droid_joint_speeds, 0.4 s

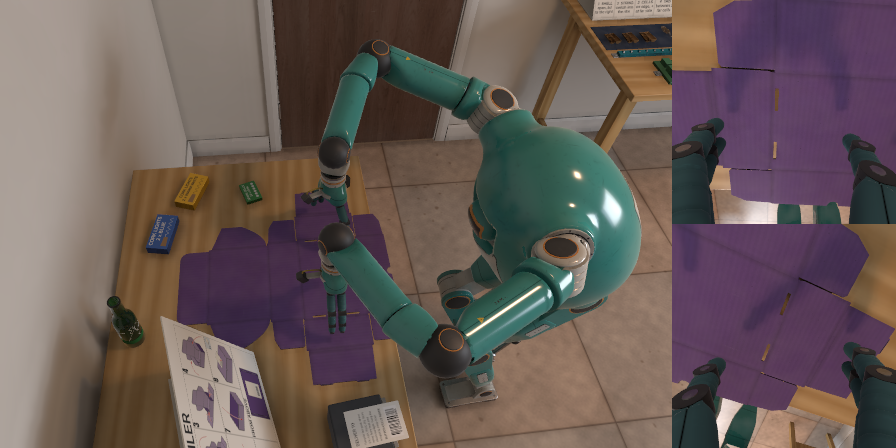R joints 130 55 -94 99 106 -78 134, 513 -86 65, 0 0 -100, 43 -90 0, 126, tips 0 -74 146, 12 73 147, -12 73 147. L joints 110 60 -70 98 -87 92 -27, 536 148 53, 0 0 -100, 0 -100 0, 126, tips 0 74 145, 12 -73 147, -12 -73 147. Torso joints 358. Base. Camera 639 790 1172, -10 -61 -79, -99 12 3

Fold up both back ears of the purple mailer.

[-0.06, -0.28, -0.14, -0.34, 0.00, 0.17, 0.88, 0.00, 0.000, 0.000, 0.000, 0.000, 0.000, 0.000, 0.000, 0.000, 0.000, -0.09, -0.03, -0.04, -0.07, -0.07, -0.07, -0.06, 0.00, 0.000, 0.000, 0.000, 0.000, 0.000, 0.000, 0.000, 0.000, 0.000, 0.001, 0.000, 0.000, 0.000]
